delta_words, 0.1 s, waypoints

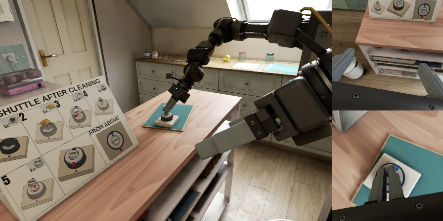R -20 397 859, -63 75 -23, -35 -1 94, 6. L 76 162 254, -70 63 34, 58 20 79, 110. Base. Camera 1318, -2 42 91, 100 5 0

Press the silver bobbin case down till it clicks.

R left 1 down 16 away 1 tipright 2 open 2 L left 5 down 2 away 1 tipaway 0 B500500501
